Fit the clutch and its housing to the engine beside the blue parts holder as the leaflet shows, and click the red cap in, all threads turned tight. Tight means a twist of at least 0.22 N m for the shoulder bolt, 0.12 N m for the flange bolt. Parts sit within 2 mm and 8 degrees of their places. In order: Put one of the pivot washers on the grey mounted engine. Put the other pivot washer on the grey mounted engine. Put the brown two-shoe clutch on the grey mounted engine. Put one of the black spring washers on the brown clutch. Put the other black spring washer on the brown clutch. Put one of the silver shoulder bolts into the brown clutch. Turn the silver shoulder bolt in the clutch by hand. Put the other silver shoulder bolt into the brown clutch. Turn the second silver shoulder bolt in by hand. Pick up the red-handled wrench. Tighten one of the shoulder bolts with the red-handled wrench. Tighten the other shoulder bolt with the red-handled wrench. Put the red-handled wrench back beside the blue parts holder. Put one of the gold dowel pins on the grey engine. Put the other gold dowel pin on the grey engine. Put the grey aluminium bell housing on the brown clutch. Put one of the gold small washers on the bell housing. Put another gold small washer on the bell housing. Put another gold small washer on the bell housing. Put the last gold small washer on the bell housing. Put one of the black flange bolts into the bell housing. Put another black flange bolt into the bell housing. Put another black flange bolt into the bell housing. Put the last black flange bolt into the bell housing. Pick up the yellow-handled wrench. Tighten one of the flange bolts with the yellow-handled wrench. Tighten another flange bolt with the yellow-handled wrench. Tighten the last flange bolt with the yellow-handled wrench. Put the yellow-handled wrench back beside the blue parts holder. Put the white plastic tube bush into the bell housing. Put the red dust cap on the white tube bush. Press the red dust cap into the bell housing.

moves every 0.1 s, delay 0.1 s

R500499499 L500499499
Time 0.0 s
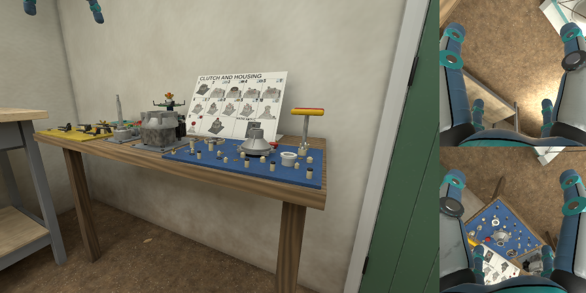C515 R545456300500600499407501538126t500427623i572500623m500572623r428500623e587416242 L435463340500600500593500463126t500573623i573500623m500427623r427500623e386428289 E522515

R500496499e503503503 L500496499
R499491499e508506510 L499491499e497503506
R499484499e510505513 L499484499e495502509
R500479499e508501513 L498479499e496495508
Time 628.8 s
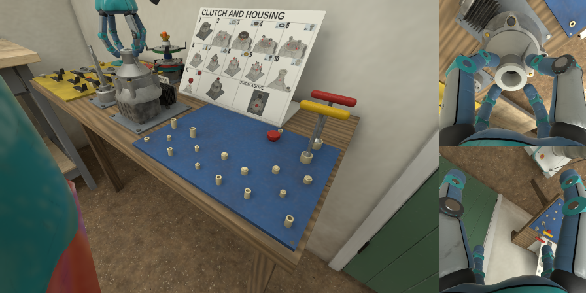C537 R600452233500600499432500573126t500427623i572500623m500572623r428500623e606425166 L444530379500600500580500439048t500530623i530500623m500468623r469500623e398451327 E547537

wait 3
L499495500
L499491500
L499490499
L500490499
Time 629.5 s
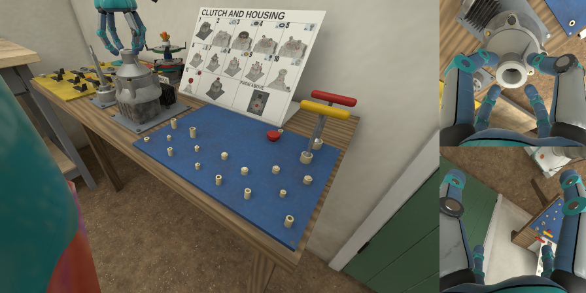C537 R600452233500600499432500573126t500427623i572500623m500572623r428500623e606425166 L444528379500600500580500439050t500531623i531500623m500468623r468500623e398451327 E547537

L504488498
L509487497500499500500
L520491493500497500500
L531497488500496500500
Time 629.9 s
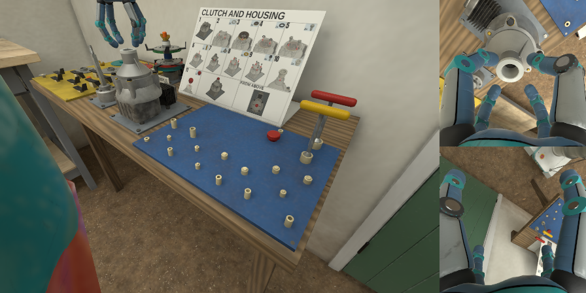C537 R600452233500600499432500573126t500427623i572500623m500572623r428500623e606425166 L446524378500600500580500440050t500531623i531500623m500468623r468500623e398450327 E547537

L542505484500495500500
L547510482500494500500e520509518
L542511484500495500500e520509517
L534509487500496499500
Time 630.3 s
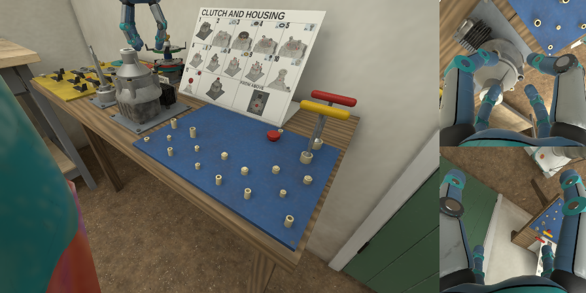C537 R600452233500600499432501573126t500427623i572500623m500572623r428500623e606425166 L462526372500600500584500446050t500531623i531500623m500468623r468500623e404454333 E547537

L526510489500496499500
L524508490500497499500
L529510488500497500500
L536513486500496500500
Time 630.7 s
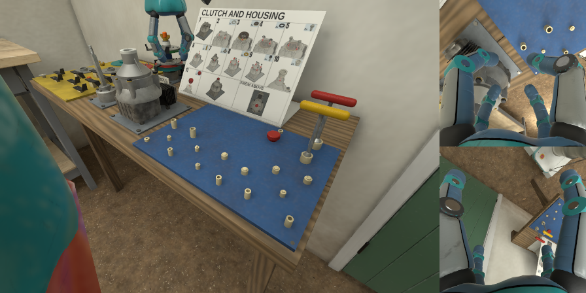C537 R600452233500600499432501573126t500427623i572500623m500572623r428500623e606425166 L475530367500600500587500451050t500531623i531500623m500468623r468500623e411457338 E547537

L545516483500494500500
L550518481500493500500
L546516482500494499500e538515513
L538513485500496499500e534511509
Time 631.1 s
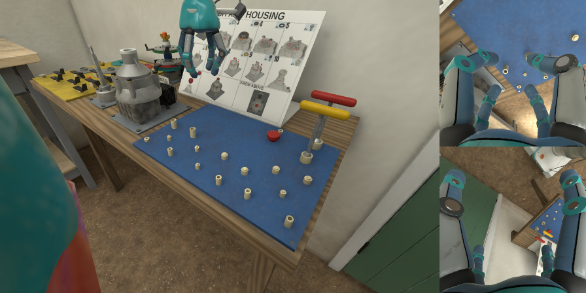C537 R600452233500600499432501573126t500427623i572500623m500572623r428500623e606425166 L494537360500600500591500458050t500531623i531500623m500468623r468500623e425465345 E547537

L529510489501497499500
L524508490501497500500
L526509489500496500500
L532512487500496500500
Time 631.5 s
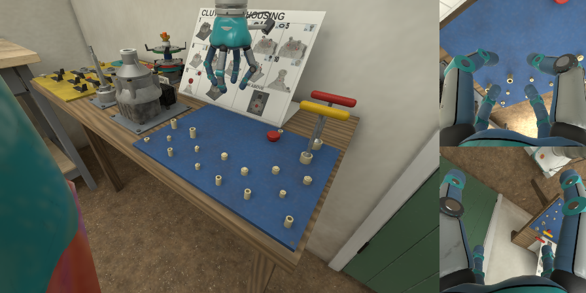C537 R600452233500600499432501573126t500427623i572500623m500572623r428500623e606425166 L508542355500600500593500463050t500531623i531500623m500468623r468500623e437470348 E547537

L540518485500495499500
L545522483500494499500
L541524483500494500500
L533523486500495500500
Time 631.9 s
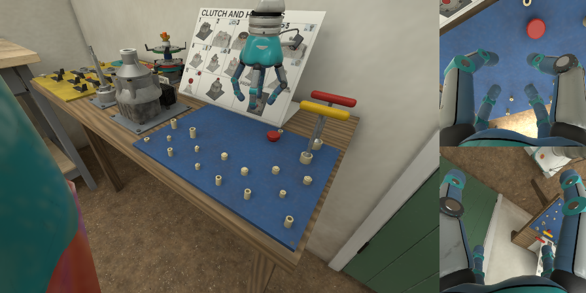C537 R600452233500600499432501573126t500427623i572500623m500572623r428500623e606425166 L524550349500600500595500470050t500531623i531500623m500468623r468500623e454477349 E547537

L520519491
L509513496501498499500
L503507498
L501504499
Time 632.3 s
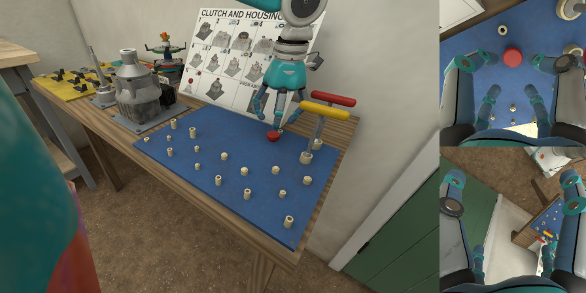C537 R600452233500600499432500573126t500427623i572500623m500572623r428500623e606425166 L534559345500600500597500475050t500531623i531500623m500468623r468500623e464483346 E547537

hold
hold
hold
L499504500t500498500i495500499m500504499r504500499
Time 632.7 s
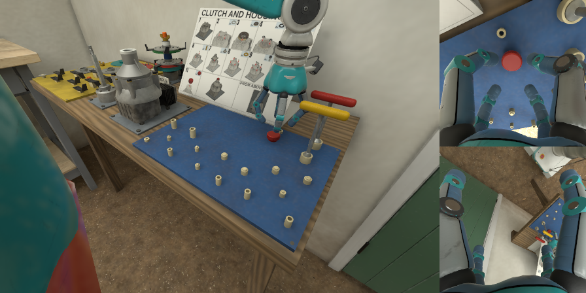C537 R600452233500600499432500573126t500427623i572500623m500572623r428500623e606425166 L535560345500600500597500475050t500531623i531500623m500468623r468500623e465484346 E547537

L499511500t500487496i480500493m500519494r519500493
L499517500t500497500i494500499m500505499r505500499
L499519500t500487495i482500492m500518493r518500493
L499516499t500505502i509500503m500493503r492500503
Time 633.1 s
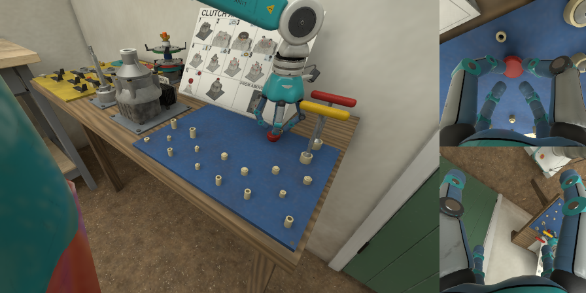C537 R600452233500600499432500573126t500427623i572500623m500572623r428500623e606425166 L535566345500600500597500476032t500524621i520500620m500478620r479500620e465487345 E547537

L499509500500500500500
L499505499i515500505m500486505r487500505
Li516500505m500485506r494500502
L500503500i506500501m500491503
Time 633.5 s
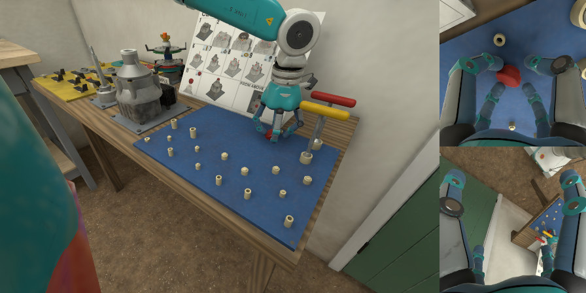C537 R600452233500600499432500573126t500427623i572500623m500572623r428500623e606425166 L535570345500600500597500476041t500528623i527500623m500474622r472500623e466489345 E547537

Li501500500m500499500
Li498500500
hold
hold
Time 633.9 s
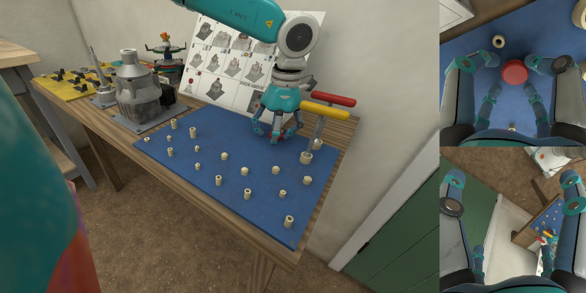C537 R600452233500600499432500573126t500427623i572500623m500572623r428500623e606425166 L535570345500600500597500475045t500528623i530500623m500470623r471500623e466490345 E547537

Lt500495500i495500500m500505500r505500500
Li495500500
Li495500500m500505500r505500500
Lt500495500i495500500m500505500r505500500
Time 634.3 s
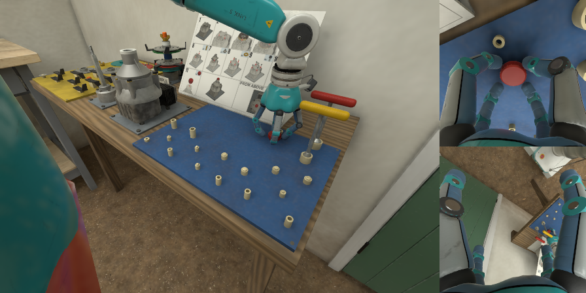C537 R600452233500600499432500573126t500427623i572500623m500572623r428500623e606425166 L535570345500600500597500476037t500524623i525500623m500474623r475500623e466490345 E547537

Li495500500m500505500r505500500
Lt500495500i495500500m500505500r506500500
Lt500497500i494500500m500503500r506500500
Lt500497499i495500498m500505498r505500498
Lt500492496i487500494m500513494r512500494
